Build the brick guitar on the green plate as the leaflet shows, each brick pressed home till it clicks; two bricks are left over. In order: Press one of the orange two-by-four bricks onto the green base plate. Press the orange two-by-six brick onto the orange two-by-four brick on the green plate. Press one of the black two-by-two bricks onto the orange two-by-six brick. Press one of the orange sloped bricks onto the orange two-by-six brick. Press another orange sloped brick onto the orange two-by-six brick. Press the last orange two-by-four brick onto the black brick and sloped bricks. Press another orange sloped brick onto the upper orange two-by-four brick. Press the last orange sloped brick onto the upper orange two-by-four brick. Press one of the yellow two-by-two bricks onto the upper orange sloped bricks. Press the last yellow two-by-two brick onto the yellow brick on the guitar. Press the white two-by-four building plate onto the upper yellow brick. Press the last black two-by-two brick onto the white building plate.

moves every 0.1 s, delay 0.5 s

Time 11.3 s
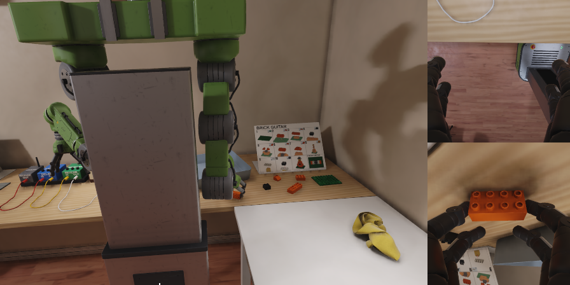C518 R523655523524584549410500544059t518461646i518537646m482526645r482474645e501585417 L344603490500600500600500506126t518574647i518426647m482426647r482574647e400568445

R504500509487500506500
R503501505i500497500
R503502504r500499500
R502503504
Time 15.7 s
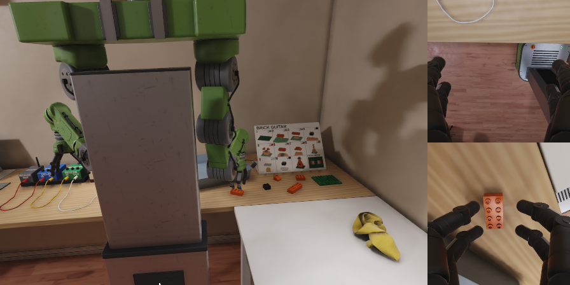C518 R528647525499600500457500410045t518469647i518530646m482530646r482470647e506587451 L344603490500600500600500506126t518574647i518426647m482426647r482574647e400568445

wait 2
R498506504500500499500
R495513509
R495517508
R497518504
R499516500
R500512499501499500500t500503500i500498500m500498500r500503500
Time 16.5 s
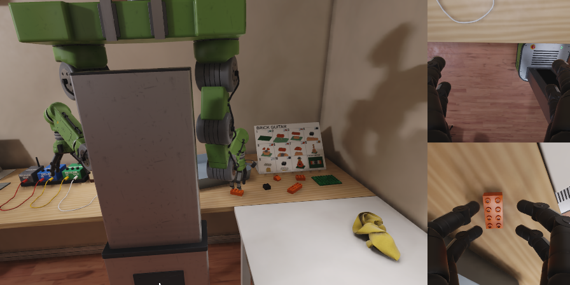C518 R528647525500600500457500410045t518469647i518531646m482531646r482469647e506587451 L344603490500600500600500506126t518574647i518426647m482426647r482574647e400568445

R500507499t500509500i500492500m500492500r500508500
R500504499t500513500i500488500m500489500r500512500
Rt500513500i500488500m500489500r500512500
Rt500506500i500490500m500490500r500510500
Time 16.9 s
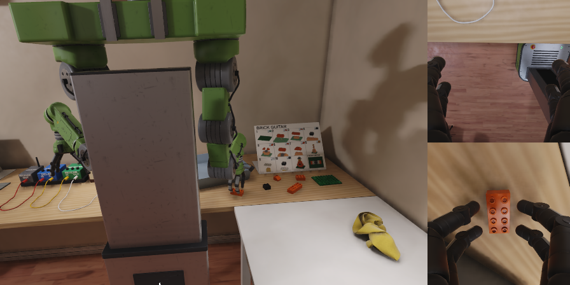C518 R526654528500600499457499410045t518469647i518531646m482531646r482469647e506587454 L344603490500600500600500506126t518574647i518426647m482426647r482574647e400568445

Rt500513495i500482493m500483494r500516494
Rt500525487i500464481m500465482r500533482
Rt500535479i500453469m500454470r500545470
hold
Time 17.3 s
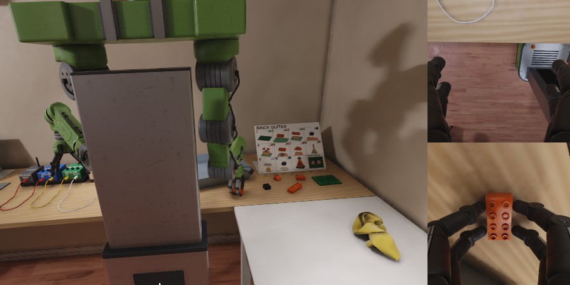C518 R526658528500600500458500409029t518479647i518523647m482523646r482477647e506588454 L344603490500600500600500506126t518574647i518426647m482426647r482574647e400568445

hold
R502485498500502500500t500533481 L491498490500496500500
R507471497500506500500 L481497480500492500500e496492500
R524465494500520500500e503498501 L471496469500487500500e493486499
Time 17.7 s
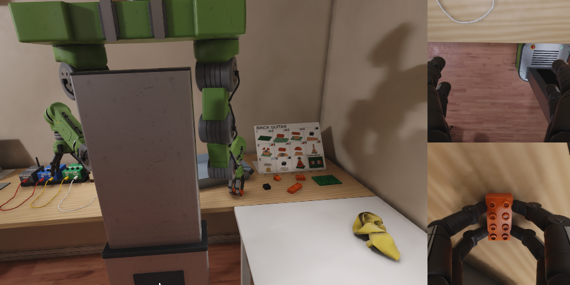C518 R526658528500600500458500409025t518481647i518522647m482521646r482480646e506588454 L344603490500600500600500506126t518574647i518426647m482426647r482574647e400568445

R542464491500535500500 L464494461500484500500e489484499
R553466488500545500500 L462493455500482501500e485487499
R558468488499549500500 L463492454500481501500e482491498
R558470486499550500500 L467494453500481501500e480495497
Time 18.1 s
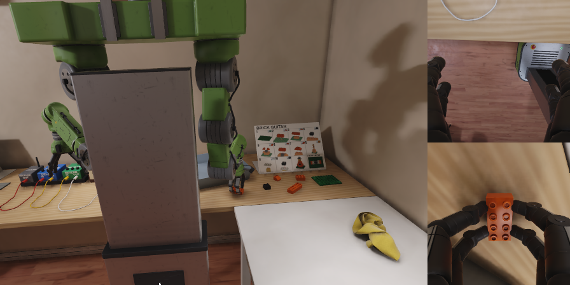C518 R527654528500600500456500410024t518481646i518522646m482521646r482480646e506588453 L341603488500600500600500509126t518574647i518426647m482426647r482574647e399567445

R556470485499550500500 L471494456499482501500e480496496
R553470482499549500500 L478495465499486501500
R551470480499548500500 L485496475499490501500
R549470478499548500500 L492498486
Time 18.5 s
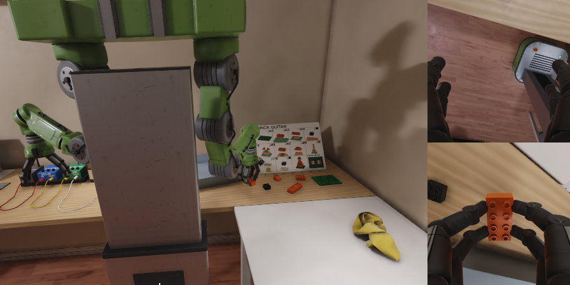C518 R544639523500600501417501444024t518481646i518522646m482521646r482480646e508586454 L325601472501600500594499533126t518574647i518426647m482426647r482574647e395561445

R548471476499548500500
R545472474499548499500e523483505
R543471473499547499500e522476502
R540471472499545500500e522473501
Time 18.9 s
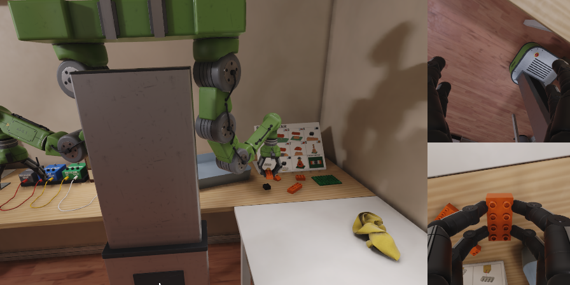C518 R567627516499600501401499513024t518481646i518522646m482521646r482480646e516583460 L314599456501600500584499554126t518574647i518426647m482426647r482574647e386559444

R537473473499543500500e522473500
R529479479500534500500e517478499
R521485485500524499500e512483499
R511492492499512499500
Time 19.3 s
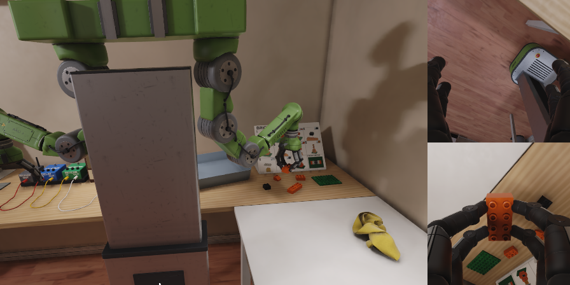C518 R586614505500600500433500575024t518481646i518522646m482521646r482480646e526578462 L312599454500600500583500556126t518574647i518426647m482426647r482574647e385559443

hold
R500499500
R500499500500500500500
hold
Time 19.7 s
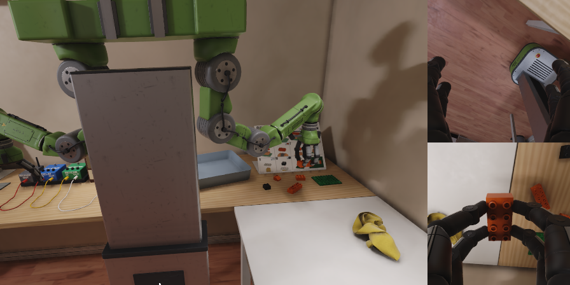C518 R600604494499600501484499599024t518481646i518522646m482521646r482480646e535568462 L312599454500600500583500556126t518574647i518426647m482426647r482574647e385559443

hold
hold
hold
hold
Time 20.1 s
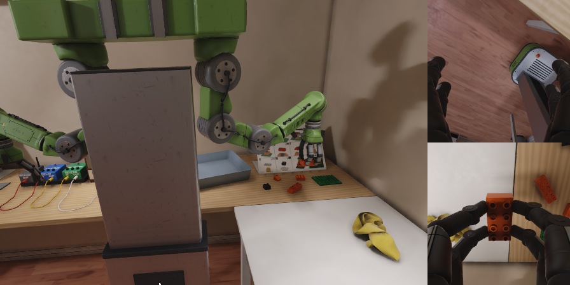C518 R601603493500600499490500600024t518481646i518522646m482521646r482480646e536565462 L312599454500600500583500556126t518574647i518426647m482426647r482574647e385559443

L500499498
hold
L500500499
hold
Ri500453469m500455470r500543473
B504499501
B514497501
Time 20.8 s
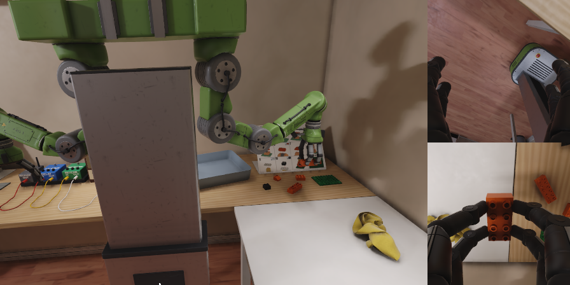C518 R602603493500600500491500600024t518481646i518522646m482521646r482480646e536565462 L312598454500600500583500556126t518574647i518426647m482426647r482574647e385559443

B527495502
B536494502
B537494503
B528495502
B514498501
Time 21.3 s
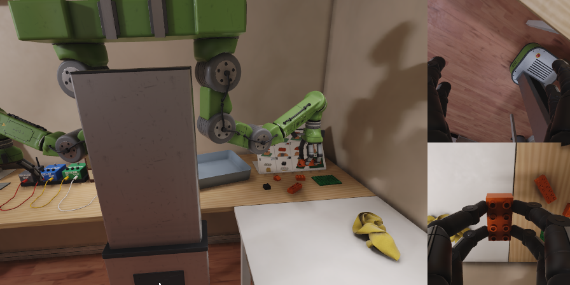C518 R602603493500600500490500600024t518481646i518522646m482521646r482480646e536565462 L312598454500600500583500556126t518574647i518426647m482426647r482574647e385559444

R499497491
B499500500
B500499500
B502499500
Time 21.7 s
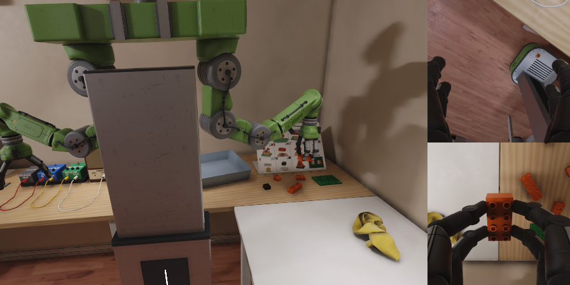C518 R602603505500600500490500599024t518481646i518522646m482521646r482480646e538565476 L313598464500600500583500556126t518574647i518426647m482426647r482574647e386559457

B504500501
B506499501
B507499500
L499500499 B507499500
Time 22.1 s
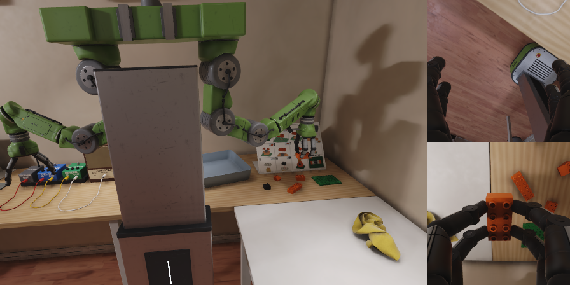C518 R603603512500600500490500599024t518481646i518522646m482521646r482480646e538565479 L314598470500600500583500557126t518574647i518426647m482426647r482574647e387559460

B507499501
B508498501
B508498500
B509499500
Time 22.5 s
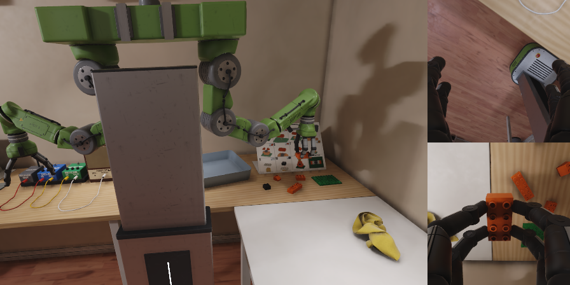C518 R603603514500600500489500599024t518481646i518522646m482521646r482480646e538565481 L314598471500600500582500557126t518574647i518426647m482426647r482574647e387559462

B510499501
B511498501
B510498501
B510498501
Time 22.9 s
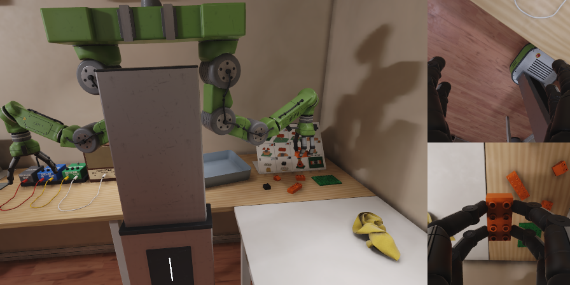C518 R603603517500600500489500599024t518481646i518522646m482521646r482480646e538565485 L314598474500600500582500557126t518574647i518426647m482426647r482574647e387559465

B511498501
B511498501
B511498501
B510498500
